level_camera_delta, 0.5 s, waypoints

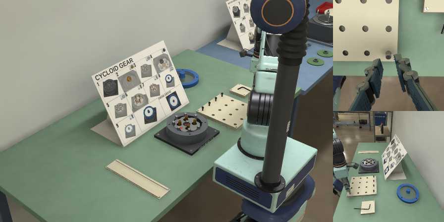R 377 990 1641, -1 100 -1, 41 1 91, 25. Base. Camera 1064, 0 55 84, 100 0 0

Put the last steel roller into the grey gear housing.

R499538500501500499500 B500500500
